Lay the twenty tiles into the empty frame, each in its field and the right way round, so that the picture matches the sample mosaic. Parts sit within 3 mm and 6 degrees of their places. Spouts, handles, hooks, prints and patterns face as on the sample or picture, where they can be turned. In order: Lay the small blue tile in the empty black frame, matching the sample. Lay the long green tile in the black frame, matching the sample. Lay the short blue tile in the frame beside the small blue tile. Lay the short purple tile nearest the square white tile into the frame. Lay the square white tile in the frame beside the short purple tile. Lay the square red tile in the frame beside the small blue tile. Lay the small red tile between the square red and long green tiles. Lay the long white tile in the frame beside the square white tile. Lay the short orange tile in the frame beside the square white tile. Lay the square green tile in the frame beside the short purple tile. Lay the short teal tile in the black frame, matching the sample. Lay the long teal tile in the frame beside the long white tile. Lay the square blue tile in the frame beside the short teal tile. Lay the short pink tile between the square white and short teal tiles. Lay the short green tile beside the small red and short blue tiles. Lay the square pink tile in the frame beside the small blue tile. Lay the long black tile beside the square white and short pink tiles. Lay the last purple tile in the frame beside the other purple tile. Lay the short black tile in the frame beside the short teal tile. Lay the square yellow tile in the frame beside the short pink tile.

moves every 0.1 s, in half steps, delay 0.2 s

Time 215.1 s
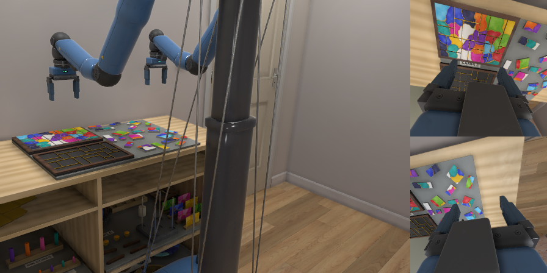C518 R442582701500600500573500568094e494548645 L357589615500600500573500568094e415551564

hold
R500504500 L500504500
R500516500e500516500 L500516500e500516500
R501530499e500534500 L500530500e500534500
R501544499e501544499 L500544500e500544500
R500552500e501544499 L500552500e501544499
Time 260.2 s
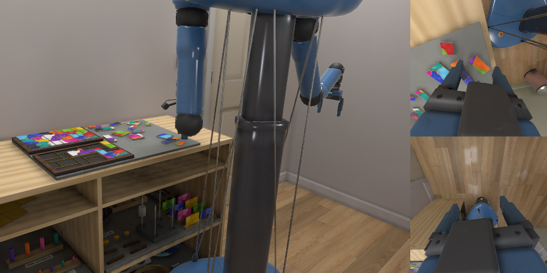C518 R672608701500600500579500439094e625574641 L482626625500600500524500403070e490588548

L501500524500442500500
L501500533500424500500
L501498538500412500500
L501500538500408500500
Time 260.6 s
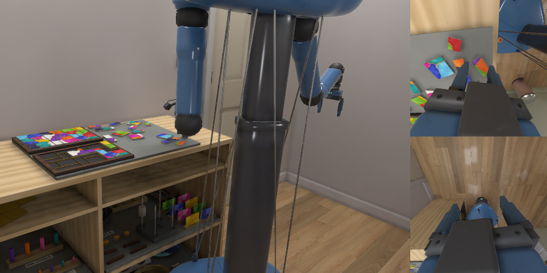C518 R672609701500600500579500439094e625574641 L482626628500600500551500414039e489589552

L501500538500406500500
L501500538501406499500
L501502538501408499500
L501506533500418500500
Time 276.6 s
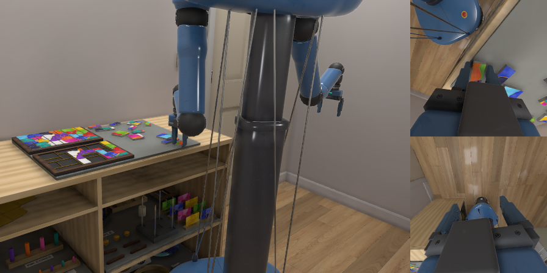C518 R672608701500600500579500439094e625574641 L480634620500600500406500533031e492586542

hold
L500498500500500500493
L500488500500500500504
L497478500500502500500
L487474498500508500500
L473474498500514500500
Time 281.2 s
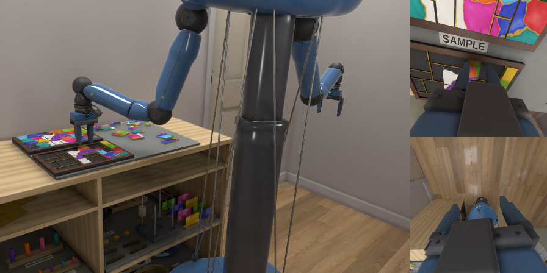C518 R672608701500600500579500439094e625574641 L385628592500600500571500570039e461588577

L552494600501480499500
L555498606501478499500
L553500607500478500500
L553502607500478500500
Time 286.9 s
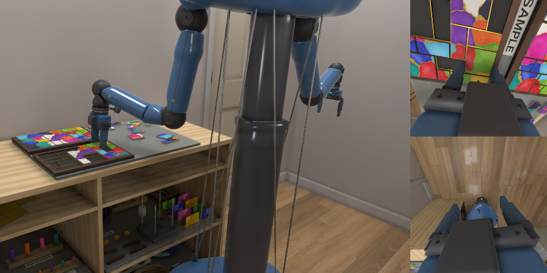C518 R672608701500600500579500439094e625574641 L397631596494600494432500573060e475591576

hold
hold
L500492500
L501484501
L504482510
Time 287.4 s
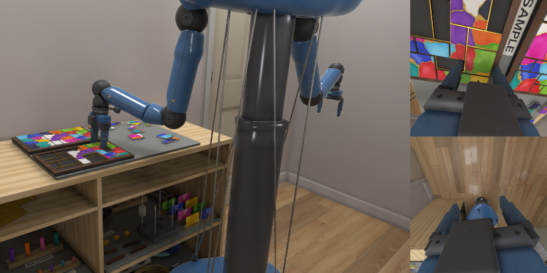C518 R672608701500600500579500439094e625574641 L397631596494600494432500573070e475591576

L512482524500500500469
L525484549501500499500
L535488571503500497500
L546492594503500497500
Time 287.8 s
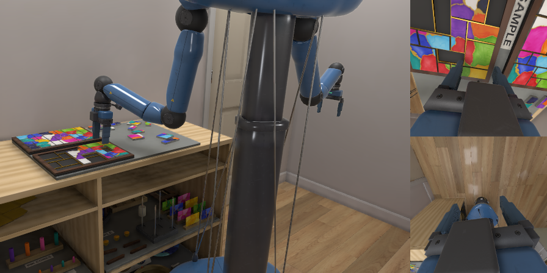C518 R672608701500600500579500439094e625574641 L399627600494600494432500573070e474591577

L555496609504500496500
L557498614504500496500
L557500617504500496500
L560502617504500496500
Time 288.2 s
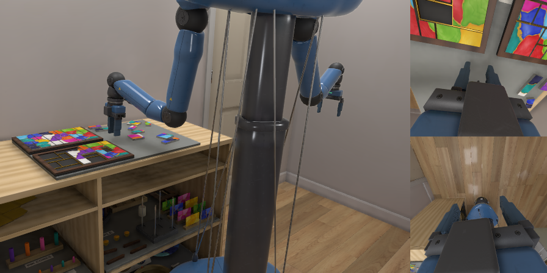C518 R672608701500600500579500439094e625574641 L409626621496600496432500573039e475591580

L557504614504500496500
L550508601504500496500
L541508583504500496500
L529510559
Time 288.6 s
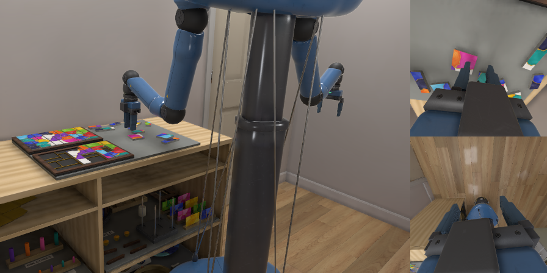C518 R672608701500600500579500439094e625574641 L422627646498600498432500573039e473589588

L516512534
L508512514
L501510504501500499500
hold
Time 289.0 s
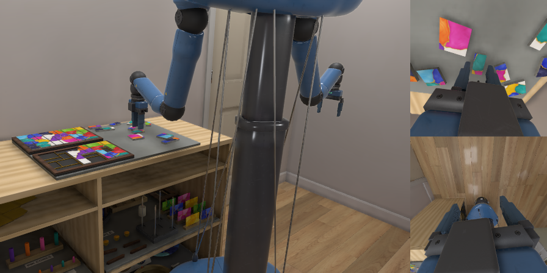C518 R672609701500600500579500439094e625574641 L427629658499600499432500573039e472588594

L499502499
hold
hold
L500508500
L500516500
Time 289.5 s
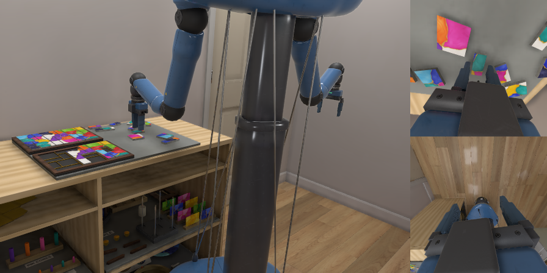C518 R672608701500600500579500439094e625574641 L427630658500600500432500573039e472588594

L501518499
L500514497500500500484
hold
hold
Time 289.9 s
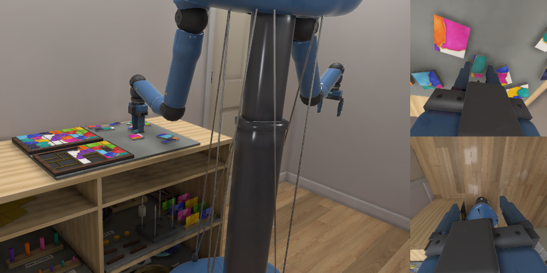C518 R672608701500600500579500439094e625574641 L427633658500600500432500573039e472588593

L500500500
hold
hold
L500498500
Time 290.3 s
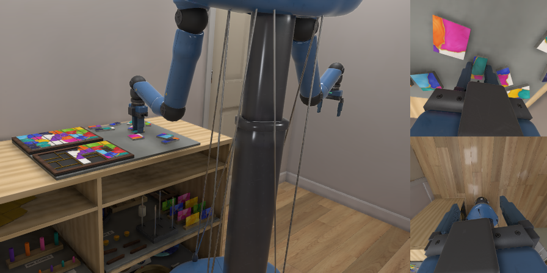C518 R672608701500600500579500439094e625574641 L427634658500600500432500573028e473588593

L500490500500500500493
L499478499500500500504
L493472490
L486472477
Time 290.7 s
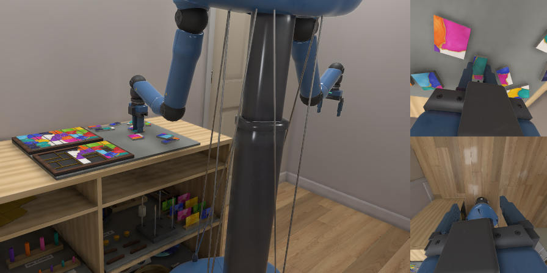C518 R672608701500600500579500439094e625574641 L427633657500600500432500573028e473588593

L475476454
L463482433
L451488411
L442494397
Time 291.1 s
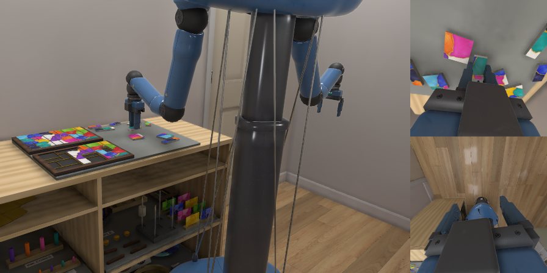C518 R672609701500600500579500439094e625574641 L423627650500600500432500573028e472588591

L437498391
L437500391
L437498391
L438498390
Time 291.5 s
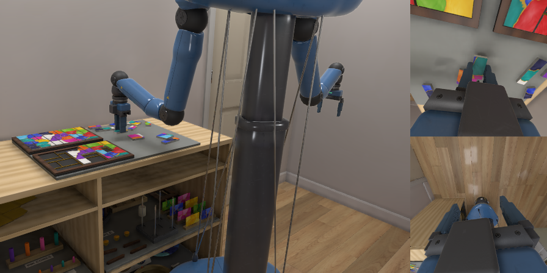C518 R672608701500600500579500439094e625574641 L410626628500600500432500573028e472590584

L440500391
L437500391
L436500393
L437500391
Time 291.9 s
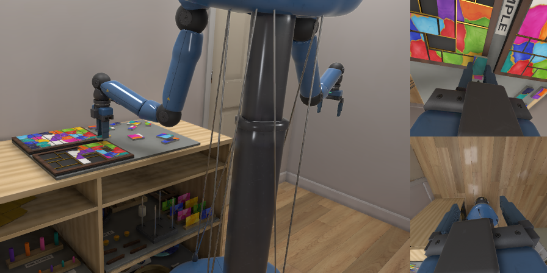C518 R672608701500600500579500439094e625574641 L397626604501600500432500573028e470590579

L437500391
L437500391
L436500390
L436500393
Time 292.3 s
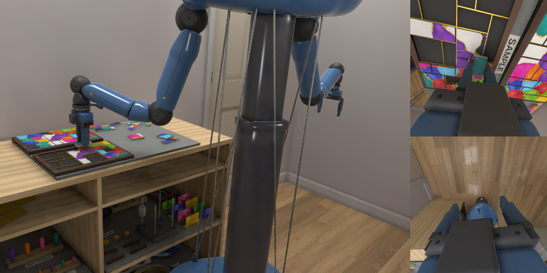C518 R672608701500600500579500439094e625574641 L383626581500600500432500573028e462588575

L444500407
L453502423
L468504447
L481504469
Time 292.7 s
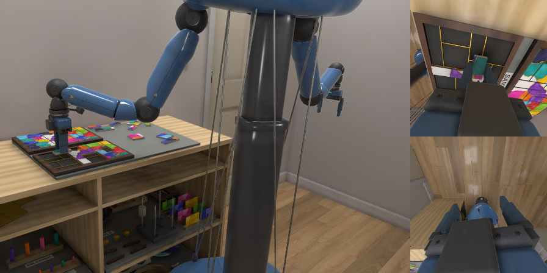C518 R672608701500600500579500439094e625574641 L371627559501600500432500573028e450584568

L492506486
L497508497
L500506500
hold
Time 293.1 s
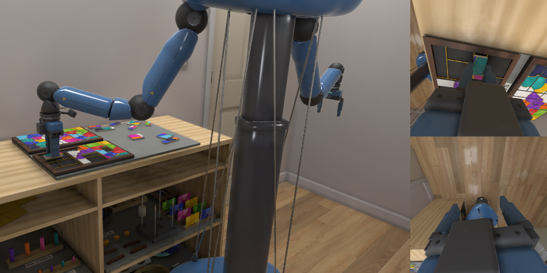C518 R672608701500600500579500439094e625574641 L367628553500600500432500573028e445581565

hold
hold
L500506500
L500514500
L500516500
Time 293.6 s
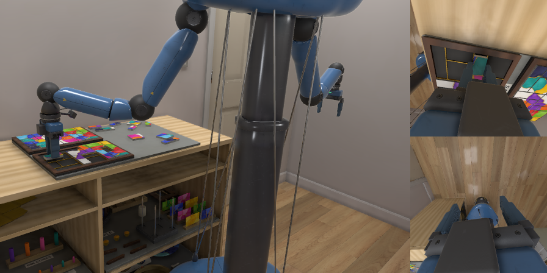C518 R672608701500600500579500439094e625574641 L367629553500600500432500573028e446581565

L500512500500500500511
L500506500
hold
hold
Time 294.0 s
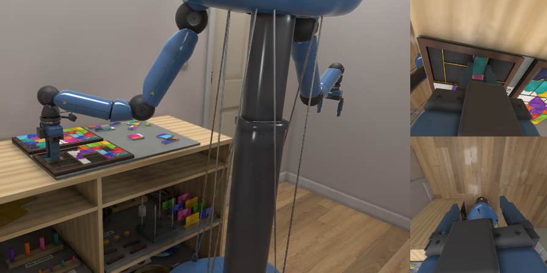C518 R672608701500600500579500439094e625574641 L367632553500600500432500573028e446581565

hold
hold
hold
hold
L500498500
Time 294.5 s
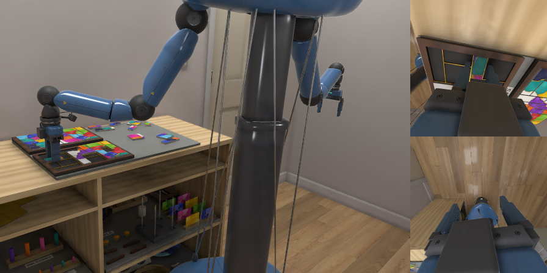C518 R672608701500600500579500439094e625574641 L367632553500600500432500573039e446581565

L500492500
L500484503
L501480513500502500500
L505480526
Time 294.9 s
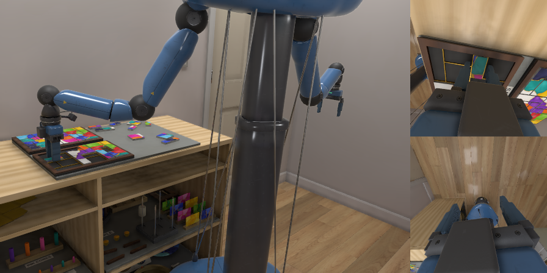C518 R672608701500600500579500439094e625574641 L367631553500600500432500573039e446581565

L510484551500502500500
L514486578500504500500
L518490602500504500500
L522494618500504500500
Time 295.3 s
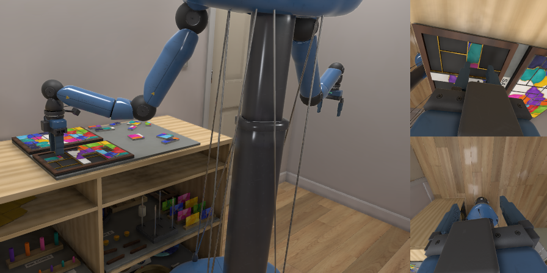C518 R672608701500600500579500439094e625574641 L369627561500600500433500574039e447582568

L522498626501506499500
L522500626501506499500
L523500625501506501500
L522500623501506501500
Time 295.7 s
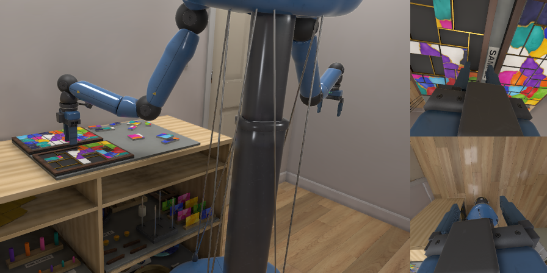C518 R672609701500600500579500439094e625574641 L373626587500600500436500577039e450584576

L522500623501506499500
L523498625501504499500
L522500626501504499500
L522500626501506501500
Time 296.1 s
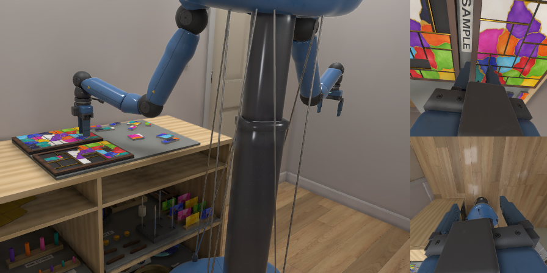C518 R672608701500600500579500439094e625574641 L378626615500600499439501579039e451583585

L520500625501506501500
L520502622501506499500
L519506606501504499500
L515508588501504501500
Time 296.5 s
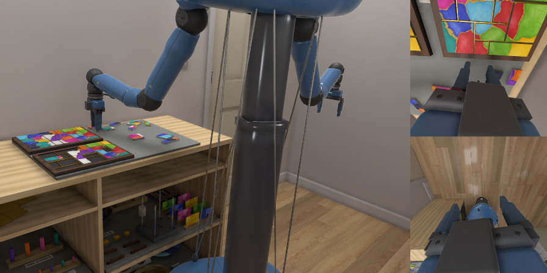C518 R672608701500600500579500439094e625574641 L383626643500600499443500582039e449580597

L510510560
L506510535
L501510516
L501510504
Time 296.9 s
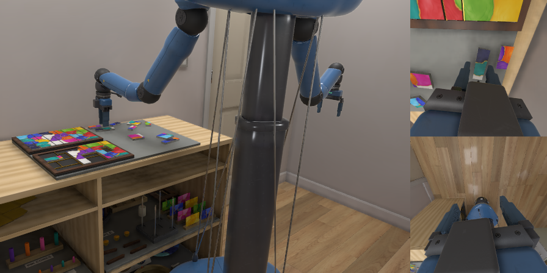C518 R672609701500600500579500439094e625574641 L386628660500600499444500583039e447574607

L500506500
hold
hold
hold
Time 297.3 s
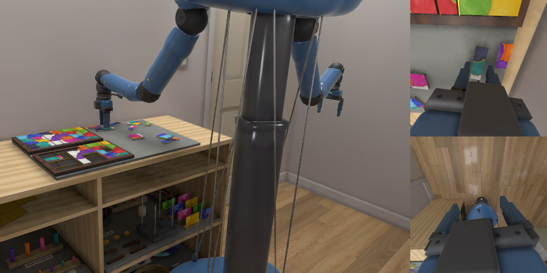C518 R672608701500600500579500439094e625574641 L386630661500600500444500583039e447574608

L501510499
L500518497
L500518497
L500512500500500500484
L500508500
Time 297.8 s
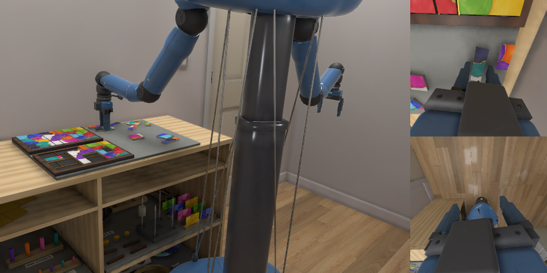C518 R672608701500600500579500439094e625574641 L387632661500600500444500583039e447574608

hold
hold
L500498500
hold
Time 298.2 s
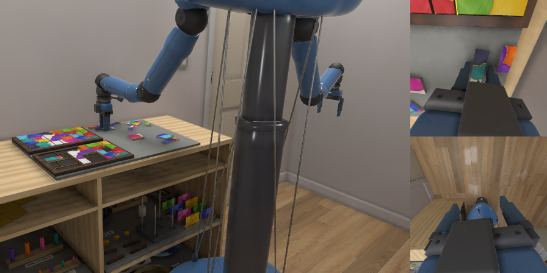C518 R672608701500600500579500439094e625574641 L386634661500600500444500583039e447574608

L500496500
L500488500500500500493
L500478497500500500504
L502474487
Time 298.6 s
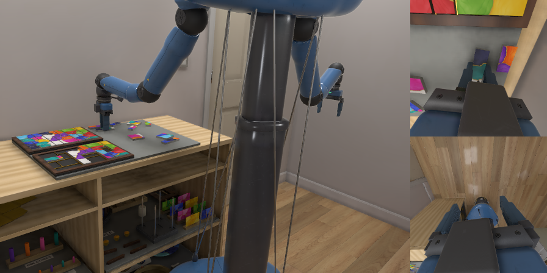C518 R672608701500600500579500439094e625574641 L386634661500600500444500583028e447574608

L501474472
L501476446
L499480421501498499500
L500488397501494499500
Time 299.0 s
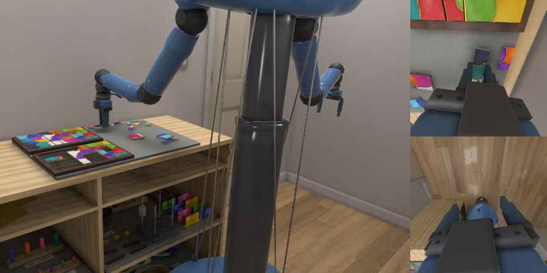C518 R672609701500600500579500439094e625574641 L386628657499600500445500583028e448575606

L501492380499494499500
L500496373497496500500
L500498373497496500500
L501500374500494500500
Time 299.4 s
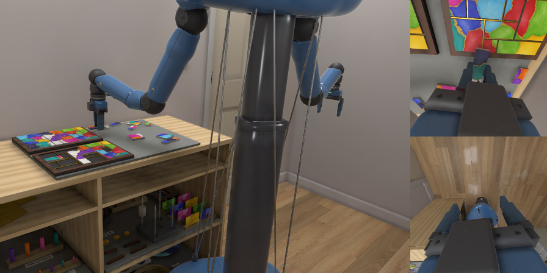C518 R672608701500600500579500439094e625574641 L386626633500600501442500581028e453582594

L500500373500494500500
L500500373
L500500373497496500500
L498500371497494500500
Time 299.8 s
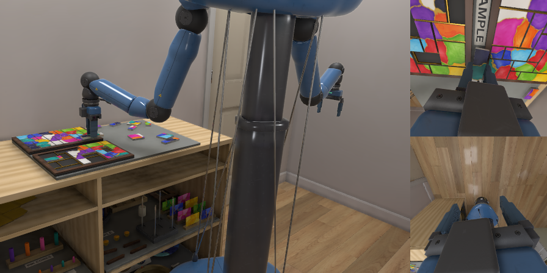C518 R672608701500600500579500439094e625574641 L387626605500600501439499579028e460587582

L498500374499494499500
L498500374500496500500
L498500371499496501500
L498502371497496500500
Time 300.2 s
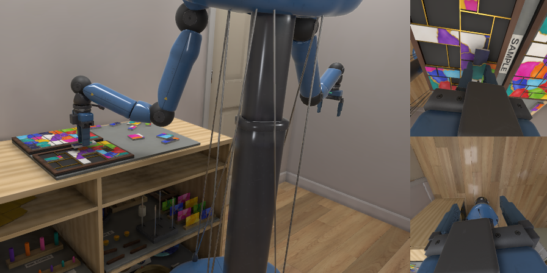C518 R672608701500600500579500439094e625574641 L387626578500600501436500577028e463588574

L499502376499496499500
L498502388499496499500
L497502408499496501500
L498504435499496501500
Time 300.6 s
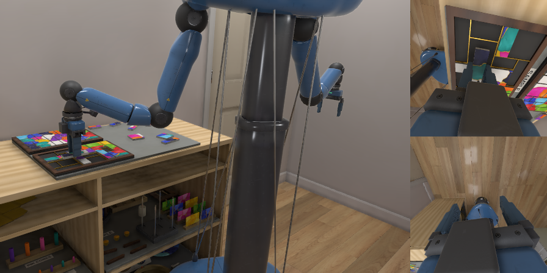C518 R672608701500600500579500439094e625574641 L387626551500600501433500575028e463588567

L498506460
L497508483
L499508496
hold
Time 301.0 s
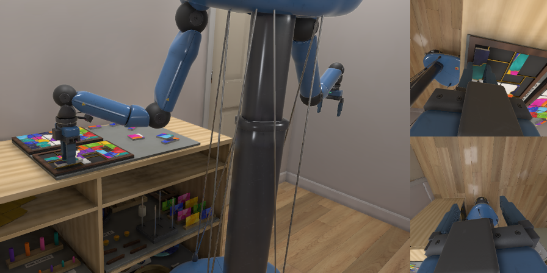C518 R672608701500600500579500439094e625574641 L387628538500600500432500573028e460587563

hold
hold
L500508500
L500514500
L500516500
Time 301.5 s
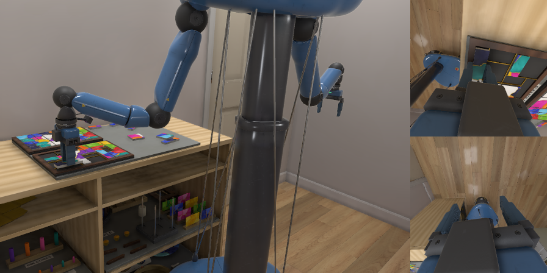C518 R672608701500600500579500439094e625574641 L386628538500600500432500573028e460587563

L500512500500500500510
L500506500
hold
hold
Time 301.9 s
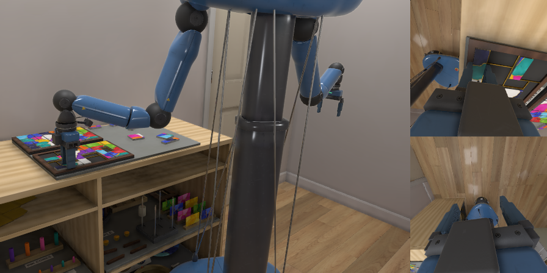C518 R672608701500600500579500439094e625574641 L386632538500600500432500573028e461587563

hold
hold
L500498500
L500492500
L501484501
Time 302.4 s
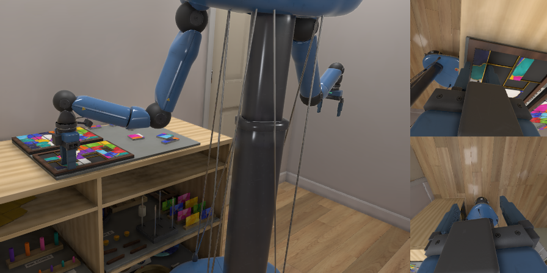C518 R672608701500600500579500439094e625574641 L386632538500600500432500573038e461587563

L507480510
L514480523500498500530
L526484544500496500500
L540488564500494500500
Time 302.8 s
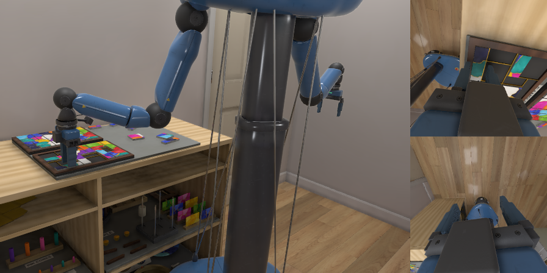C518 R672608701500600500579500439094e625574641 L387629539500600500432500573038e461587563

L552492586500494500500
L559494599500492500500
L563498603501492499500
L565500604501492499500
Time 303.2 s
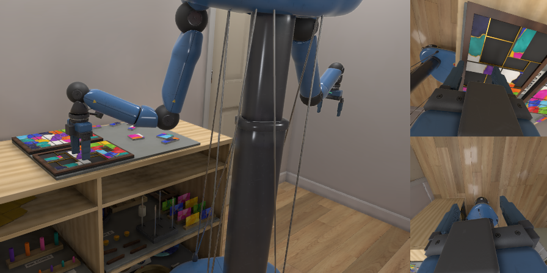C518 R672608701500600500579500439094e625574641 L395626553500600500429500570068e470590568

L563500606501492499500
L562500604501492499500
L562500604500492500500
L563502606500492500500
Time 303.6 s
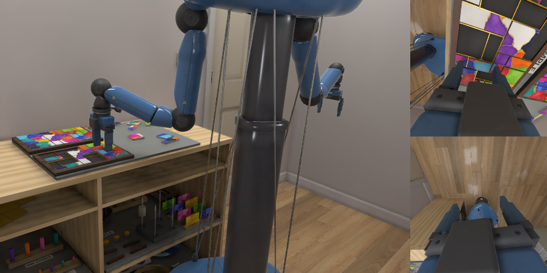C518 R672608701500600500579500439094e625574641 L409626575500600500425500566068e485592572

L565502604503492500500
L565500604503492500500
L570500602501490499500
L575500598501490499500
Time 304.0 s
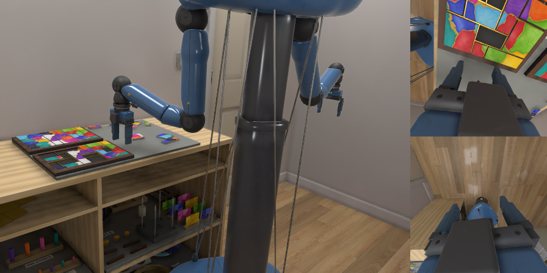C518 R672609701500600500579500439094e625574641 L423626598499600499421500561068e493591570

L577500595501492499500
L577502595501492499500
L579504596503492497500
L577504595503492497500
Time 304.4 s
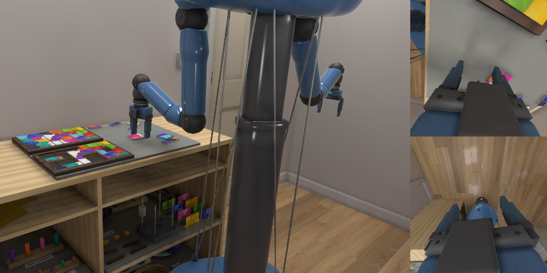C518 R672608701500600500579500439094e625574641 L439626620499600499417500556068e493591566

L568506585501492499500
L555508569501494499500
L539510549501496499500
L523512530
